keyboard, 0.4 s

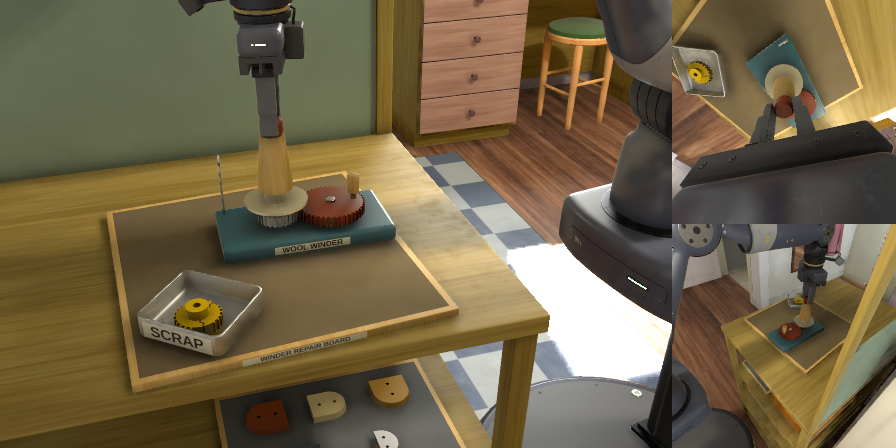R -86 326 819, 0 100 0, 1 0 100, 27. Base. Camera 499, -1 50 87, 100 2 0

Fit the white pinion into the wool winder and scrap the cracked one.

> f1 e30 x27
